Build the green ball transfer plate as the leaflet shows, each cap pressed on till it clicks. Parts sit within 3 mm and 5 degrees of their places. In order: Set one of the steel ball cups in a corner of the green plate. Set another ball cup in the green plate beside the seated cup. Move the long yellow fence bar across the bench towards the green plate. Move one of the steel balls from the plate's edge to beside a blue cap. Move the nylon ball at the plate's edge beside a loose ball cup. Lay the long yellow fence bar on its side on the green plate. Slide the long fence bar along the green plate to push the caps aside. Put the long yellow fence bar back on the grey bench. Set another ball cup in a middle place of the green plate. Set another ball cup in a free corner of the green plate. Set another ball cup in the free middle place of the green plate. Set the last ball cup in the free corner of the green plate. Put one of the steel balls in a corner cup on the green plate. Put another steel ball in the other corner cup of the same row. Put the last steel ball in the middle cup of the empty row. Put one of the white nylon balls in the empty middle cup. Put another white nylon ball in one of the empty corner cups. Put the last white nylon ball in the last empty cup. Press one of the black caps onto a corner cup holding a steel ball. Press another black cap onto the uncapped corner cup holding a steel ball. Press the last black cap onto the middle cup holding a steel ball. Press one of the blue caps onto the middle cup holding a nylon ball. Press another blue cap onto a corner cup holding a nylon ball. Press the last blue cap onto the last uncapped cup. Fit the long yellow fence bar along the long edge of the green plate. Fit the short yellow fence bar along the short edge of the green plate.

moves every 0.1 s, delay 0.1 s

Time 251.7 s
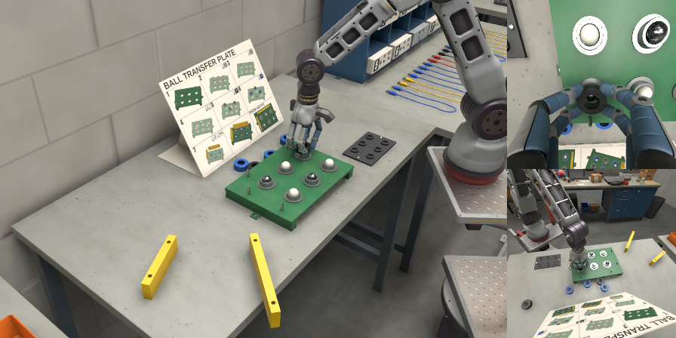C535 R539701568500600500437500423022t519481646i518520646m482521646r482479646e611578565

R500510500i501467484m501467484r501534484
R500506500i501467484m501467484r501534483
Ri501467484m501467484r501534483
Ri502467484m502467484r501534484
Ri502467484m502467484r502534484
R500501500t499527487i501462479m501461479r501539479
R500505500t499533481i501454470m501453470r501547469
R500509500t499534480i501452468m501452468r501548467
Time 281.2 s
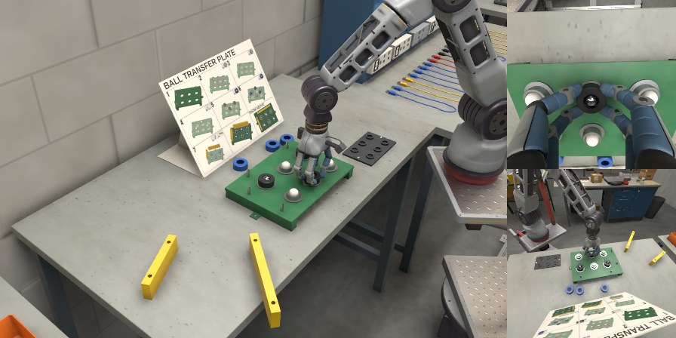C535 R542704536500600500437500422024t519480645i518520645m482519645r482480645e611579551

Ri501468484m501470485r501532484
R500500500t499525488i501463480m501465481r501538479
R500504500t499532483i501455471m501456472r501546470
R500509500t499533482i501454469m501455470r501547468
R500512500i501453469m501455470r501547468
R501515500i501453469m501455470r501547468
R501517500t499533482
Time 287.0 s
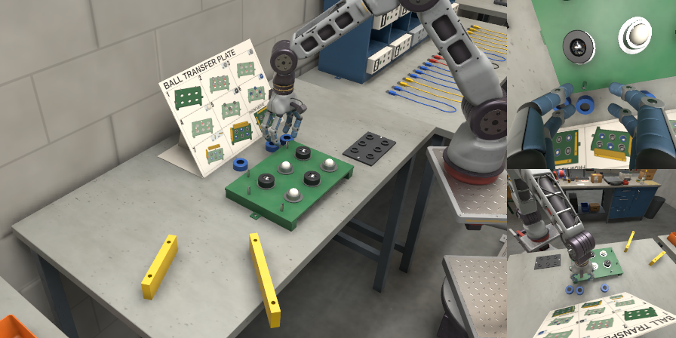C535 R520700584501600500424500435051t519466647i518534646m482534647r482466647e598588574

R490523524500507500500
R494520511501505500500
R498511504
hold
R500500500
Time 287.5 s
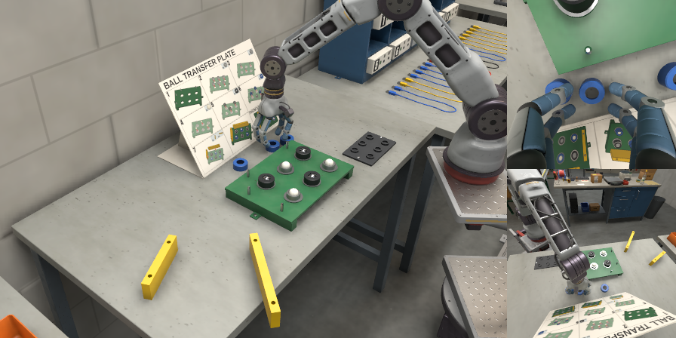C535 R517708593500600500419500441051t519466647i518534646m482534647r482466647e593593577

hold
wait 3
R501504498t500503500i500497500m500497500r500503500
R501509497t500505500i500495500m500495500r500505500
R500513497r500505500
R500513499t500501500i500499500m500499500r500502500
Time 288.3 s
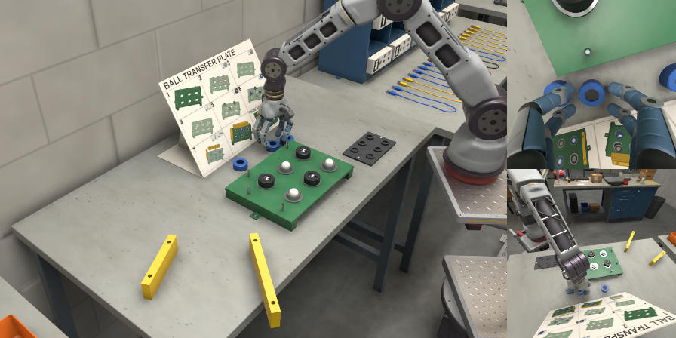C535 R517711592500600500419500441045t519469647i518531647m482531647r482469647e592594577

R500509500t500507499i500490498m500489498r500511498
Rt500502500i500499500m500498500r500502500
R500500500t500506498i500492498m500492498r500508498
Rt500498501i500502501m500503501r500497501
Rt500501501i500500501m500500501r500501501
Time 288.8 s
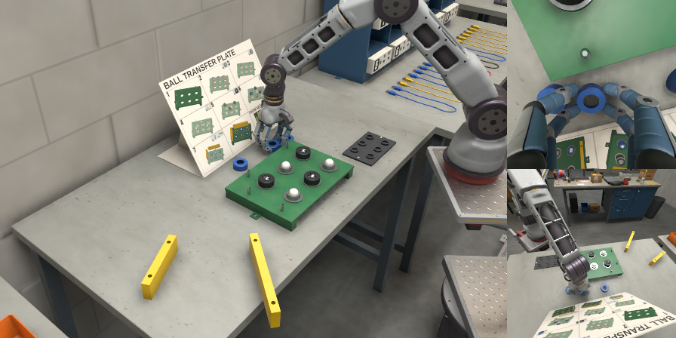C535 R517714592500600500419500441033t519475646i518525645m482524646r482476646e591595577

Rt500503501i500498501m500497501r500503501
Ri500496500r500505500
Rt500506500i500495500m500495500r500506500
Rt500506500i500499500m500499500r500501500
Rt500509497i500488496m500487496r500513496
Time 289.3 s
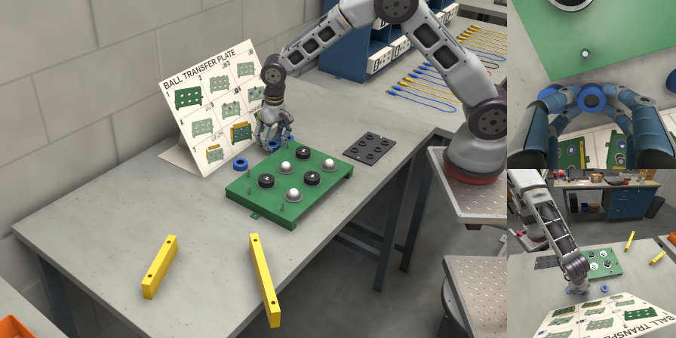C535 R517713592500600500419500441029t519478647i518523647m482523647r482478647e591595577

Rt499517492i500474489m500473488r500526488
Rt499517492i500471488m500471488r500528488
Rt499516493i500475489m500474489r500524489
Ri500475490m500475490r500524490
R500498500
R500489500500499500500m500474489r500525489
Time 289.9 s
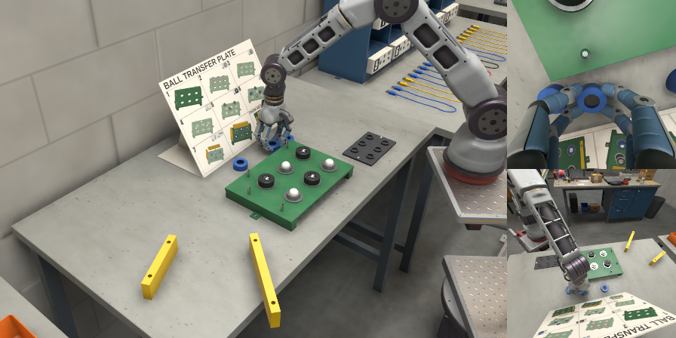C535 R517714592500600500419500441025t519480646i518521646m482521646r482480646e591595577

R500477498500498500500
R502464491500495500500
R503457481500493500500t499517493i500474489
R506461468500492500500i500473489m500473489r500526489
R508472456500492500500m500473488r500527488
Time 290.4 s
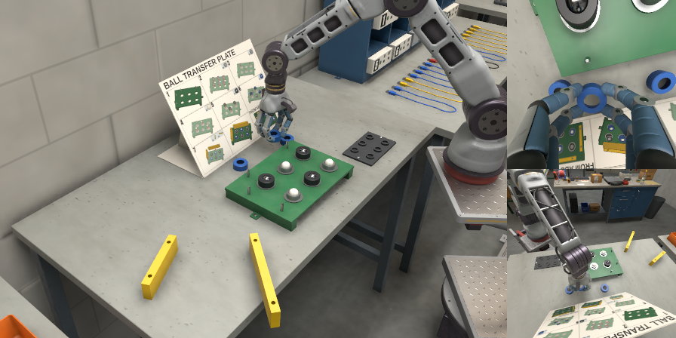C535 R518698586500600500424500435025t519480646i518521646m482521646r482480646e599587573

R510485449500493500500t499518492i500472488m500472488
R510494446500494500500
R510501446499494499500
R510505449499494499500
R508511461500494500500
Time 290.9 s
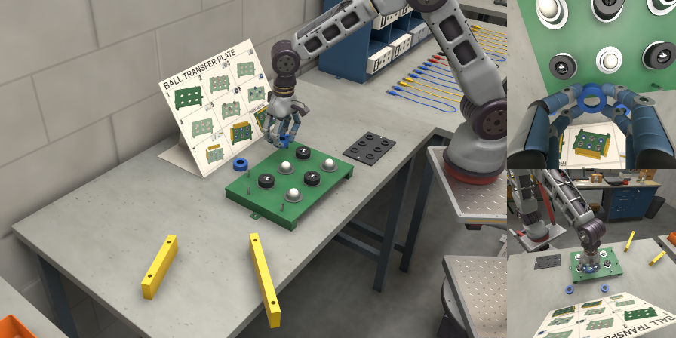C535 R522693560500600500432500427025t519481646i518521646m482521646r482480646e604583561

R505513473500495500500
R502510487499496500500
hold
hold
hold
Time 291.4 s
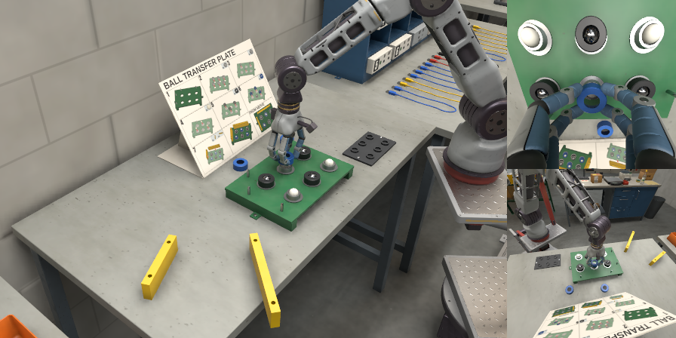C535 R524697551500600500437500422025t519481646i518521646m482521646r482480646e603584558

R500500500
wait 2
R500504499
R500507499
R500510499
R501511500
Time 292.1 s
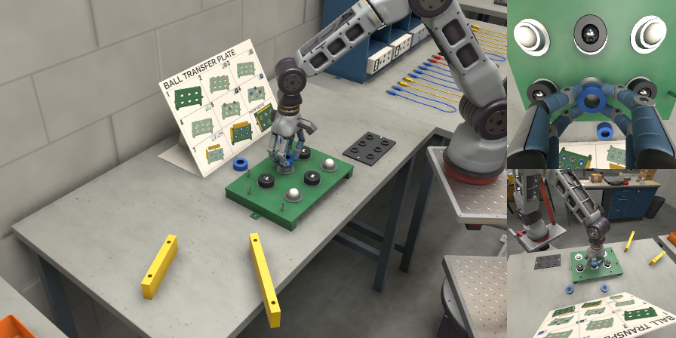C535 R524700550500600500437500422025t519481646i518521646m482521646r482480646e602585557

R500511500
R500509500i500471487m500471487r500528487
R500506500
hold
hold
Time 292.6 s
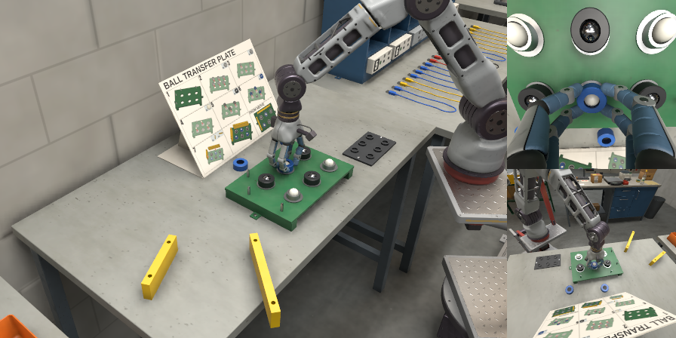C535 R524704550500600500437500422025t519481646i518521646m482521646r482480646e600586557

hold
R500504500t499527487i500461479m500461478r500539479
R500508500t499529485i500458476m500458475r500541476
R500512500
R501516500t499532482i500454471m500455471r500545471
R501516500t499534480i500452469m500453469r500547468
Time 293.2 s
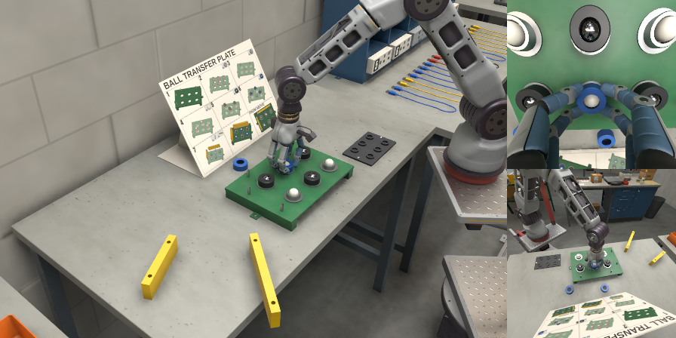C535 R524705550499600500437499422023t520481645i518521645m482519645r482481645e600586557

hold
R500511500
R501507500
R501504500
R500501500
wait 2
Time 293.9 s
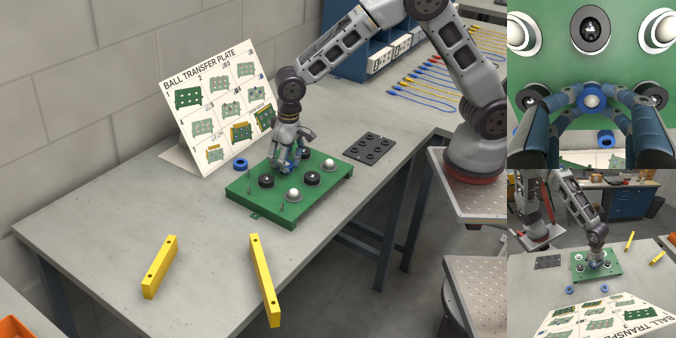C535 R524705550500600500437500422022t521482645i518521645m482519645r482481645e600586557

Rt498524488i500464481m500464481r500536480
R500501500t499509497i500486496m500487496r500514496
Rt500499500i500500501m500500501r500500501
R501501500r500499500
Ri500500499m500500499
Rt500500499i500499499m500500499r500500499
Rt500498499i500501499m500502499r500498499
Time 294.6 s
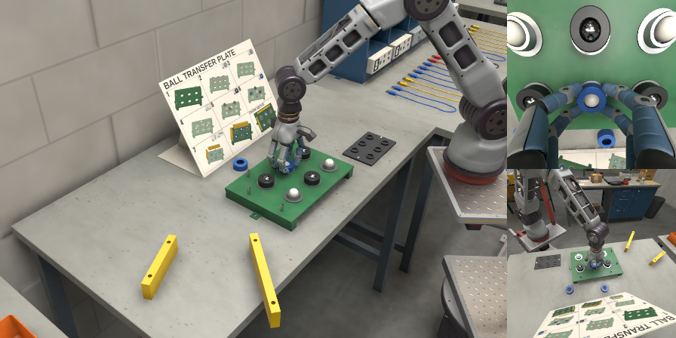C535 R524704550500600500437500422028t521479645i518523646m482521646r482478646e600586557

Rt499493500i500506500m500507500r500492500
Rt498486502i500512501m500513501r500487501
Ri500512501m500514501r500487501
Rt498493501i500506501m500508501r500493501
Rm500502500r500498500
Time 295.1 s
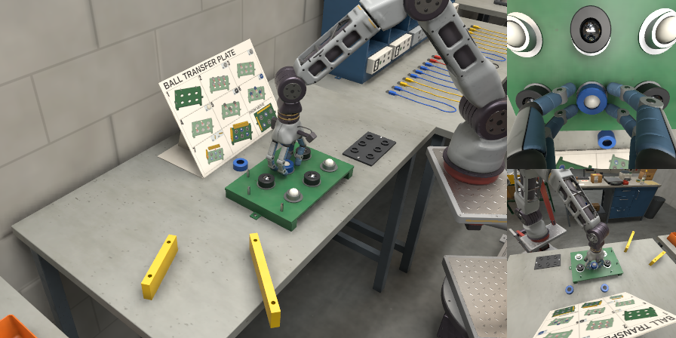C535 R525705550500600500437500422052t519466647i518534646m482534646r482466646e600586557

Rm500499500
R499499500i500499500
R499497500
R500489500
R500479502
R501474513500501500500
